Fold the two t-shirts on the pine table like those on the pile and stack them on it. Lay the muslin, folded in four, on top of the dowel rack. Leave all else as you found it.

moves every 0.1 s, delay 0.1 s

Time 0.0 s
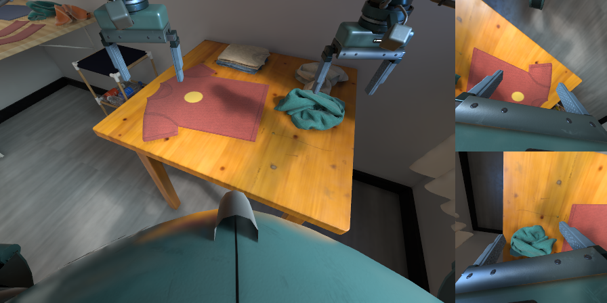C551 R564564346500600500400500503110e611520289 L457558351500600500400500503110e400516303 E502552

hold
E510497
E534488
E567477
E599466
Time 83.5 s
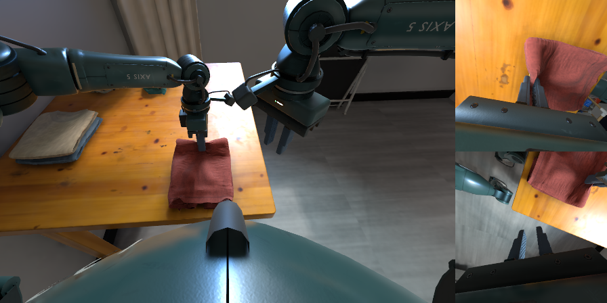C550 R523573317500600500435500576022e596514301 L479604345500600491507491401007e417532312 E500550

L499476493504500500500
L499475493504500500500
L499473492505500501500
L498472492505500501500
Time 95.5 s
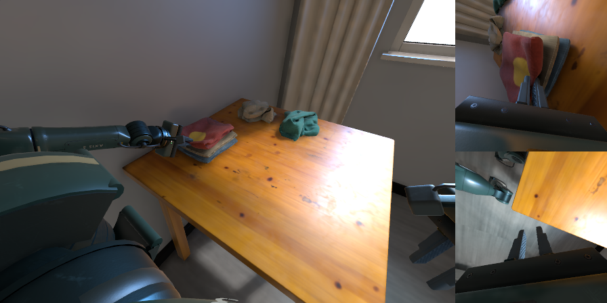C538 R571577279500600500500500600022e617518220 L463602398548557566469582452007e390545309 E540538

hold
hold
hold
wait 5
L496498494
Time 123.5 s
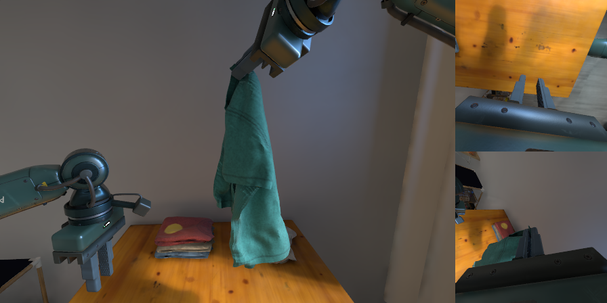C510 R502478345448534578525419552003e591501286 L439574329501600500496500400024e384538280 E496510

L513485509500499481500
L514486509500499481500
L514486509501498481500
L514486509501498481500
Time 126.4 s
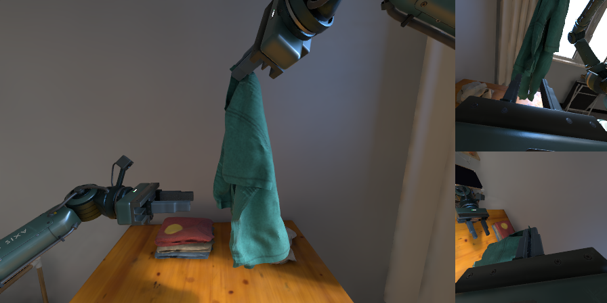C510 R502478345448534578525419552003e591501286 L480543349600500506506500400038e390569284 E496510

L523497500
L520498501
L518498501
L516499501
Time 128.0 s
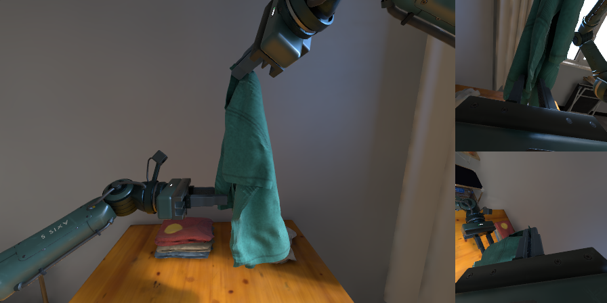C510 R502478345448534578525419552003e591501286 L498540349600500506506500400026e398566292 E496510

hold
L500500500500500500494
hold
L500500500500500500495
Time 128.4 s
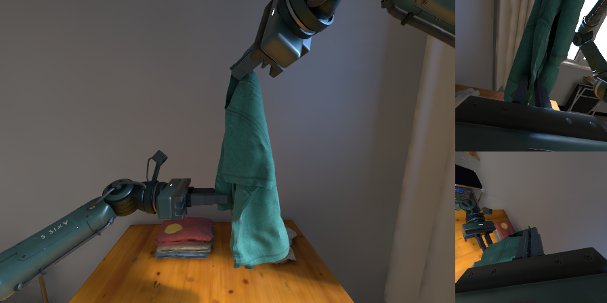C510 R502478345448534578525419552003e591501286 L498540349600500506506500400014e398566292 E496510

hold
L500500500500500500497
hold
hold
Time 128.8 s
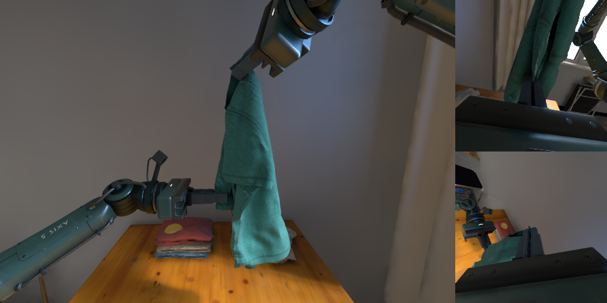C510 R502478345448534578525419552003e591501286 L498540349600500506506500400003e398566292 E496510

hold
L500500500500500500497
hold
hold
R505506499499499501500 L489498499500500504504
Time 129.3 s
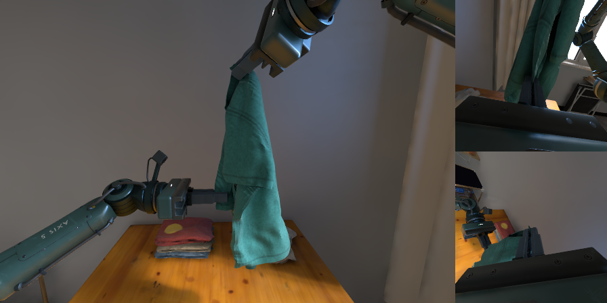C510 R502478345448534578525419552003e591501286 L498540349600500506506500400003e398566292 E496510

R511512498497497503500 L478497497500500508500
R514514498496496505500 L474495496500500509500
R513513498496496505500 L475496496499500510500
R512514498496496505500 L474496496499500510500
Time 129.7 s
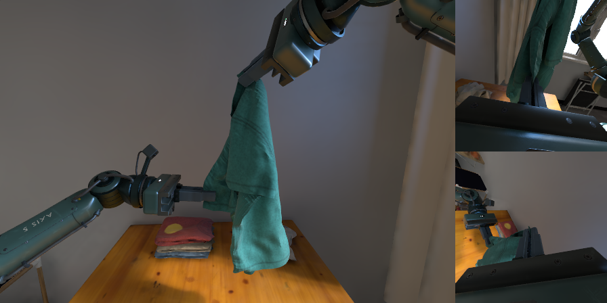C510 R506482345443534575527422556003e596506286 L490539348599509506506500400003e393562289 E496510

R513514497496495505500 L474495496500500510500
R514514497496495505500 L476492496500499510500
R514515498496495504500 L478489495500499511500
R513515498495495504500 L480486494502498512500
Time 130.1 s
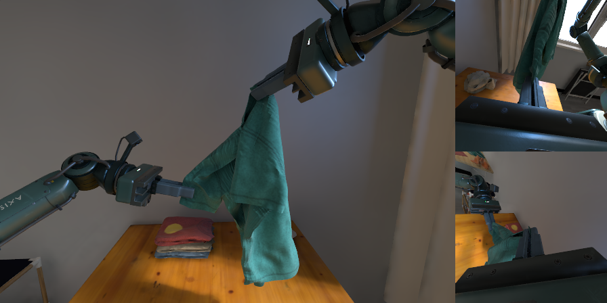C510 R512488344436534569528428563003e604513285 L479536347597524507507500400003e388554285 E496510

R513514498494495505500 L483484494503498513500
R513514498494495505500 L485482494503497513500
R513514499494495505500 L485481494503497513500
R513514499494495504500 L485481494503497513500
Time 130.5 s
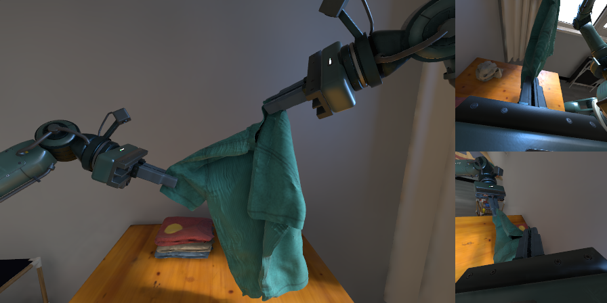C510 R517495343429535561528435571003e611521284 L471529344591541511510505401003e386544283 E496510

R513514499494495504500 L485481495503497513500
R514514498495495505500 L485481494503497512500
R513513498495495504500 L485482494503498511500e501476493
R508508499497497502500 L491489496502499507500e502484497
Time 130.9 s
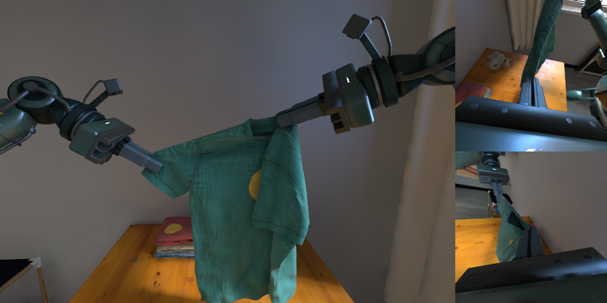C510 R523501342422534552527443578003e616529282 L465521341581557517513511401003e386534281 E496510

L496496499501499503500e501494499
hold
hold
hold
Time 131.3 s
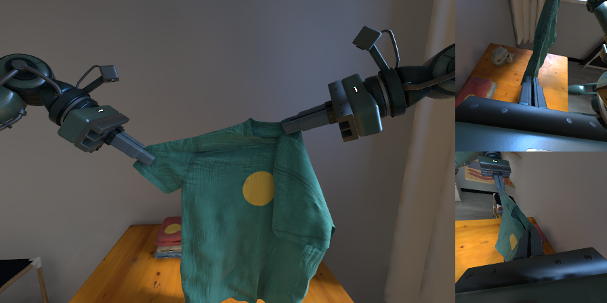C510 R525503342419534549526446580003e617531281 L462518340576562519513514402003e387530280 E496510

hold
hold
hold
hold
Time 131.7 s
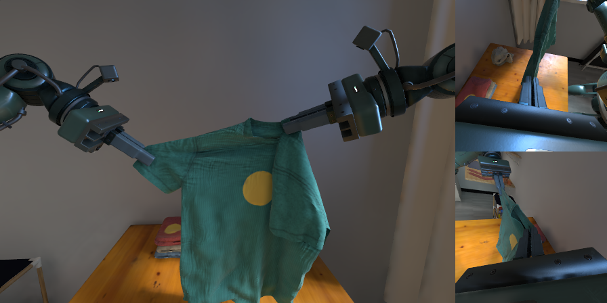C510 R525503342419534549526446580003e617531281 L462518340576562519513514402003e387530280 E496510

hold
hold
hold
hold
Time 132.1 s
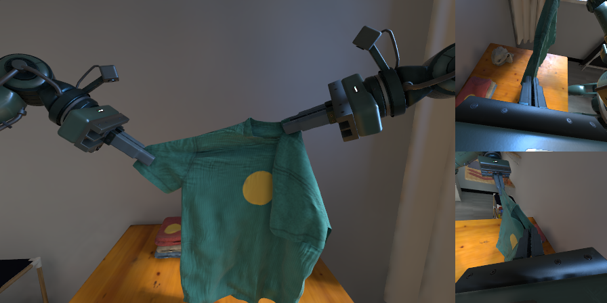C510 R525503342419534549526446580003e617531281 L462518340576562519513514402003e387530280 E496510

hold
hold
hold
hold
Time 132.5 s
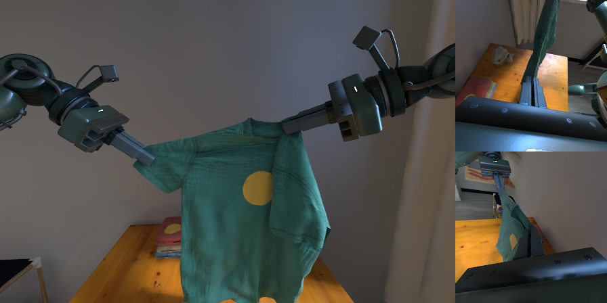C510 R525503342419534549526446580003e617531281 L462518340576562519513514402003e387530280 E496510

hold
hold
hold
hold
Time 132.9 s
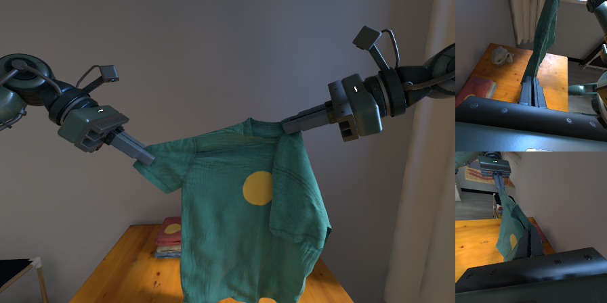C510 R525503342419534549526446580003e617531281 L462518340576562519513514402003e387530280 E496510

hold
hold
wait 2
R492501495498499500500 L494501505505503504500
R482502490497498501500 L489502509510505509500
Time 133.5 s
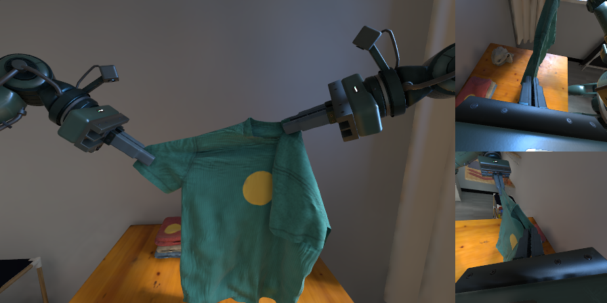C510 R525503342419534548526446580003e617531281 L462518341576562519513515402003e387530280 E496510

R478503488496498501500e495493504 L487502511512506511500
R478503489496498501500e495493504 L488502511512505511500
R478503488497498502500e494494505 L488503511512505511500
R478503488497497502500e494495505 L488503511513506511500
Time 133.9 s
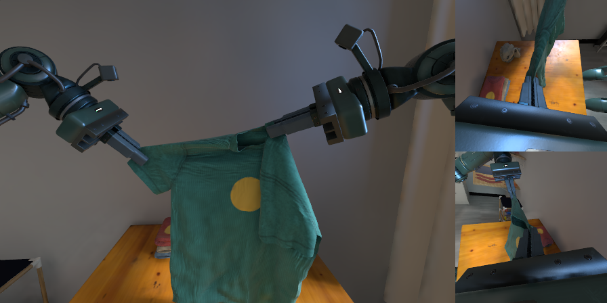C510 R515505337417535544524451584003e615529283 L457519345567570525501533405003e388528281 E496510

R478503488497497501500 L488502511513506511500
R478502488496497501500 L488502512512505511500
R478503488496498502500 L488503511512505511500
R478503488497498502500 L488503511512506511500
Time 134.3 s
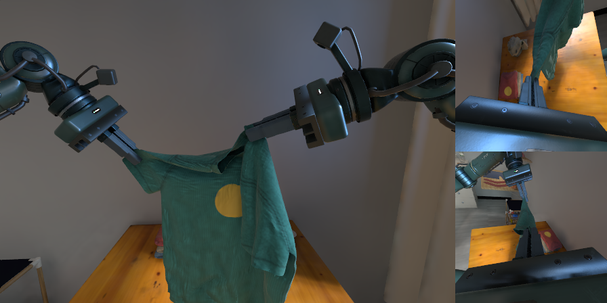C510 R506506331415535539521456587003e612526285 L451520350557575533486548413003e389526281 E496510

R478503488497497502500 L488502511512506511500
R478503489496497501500 L488502511512505511500
R478503489496497501500 L489502511512505511500
R478502489497497502500 L489502510512505511500
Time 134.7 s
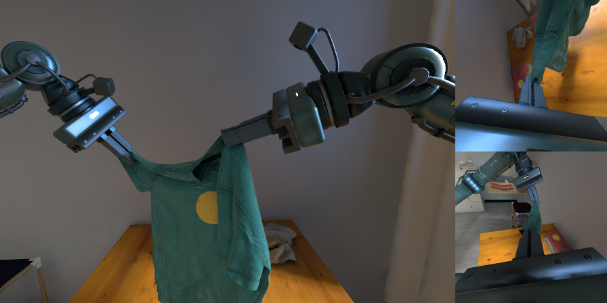C510 R496507326413535534519461590003e608524289 L446522355547578542470559425003e389525281 E496510

R478503490497498502500 L489503510512506511500
R477503490497498502500 L489503509512506511500
R476503490497497501500 L489503509512505510500
R475503490496497501500 L490503509512506511500
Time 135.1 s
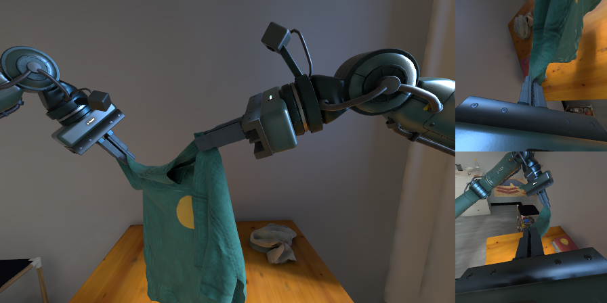C510 R486508322411534529517465592003e603522292 L441523359538576552454565439003e388526280 E496510

R473503491496498501500 L490504508508507513500
R470504491497498501500e481487507 L489504508504507514500
R469504491497498501500 L490503508503508514500
R468504491497498501500 L490503508503508515500
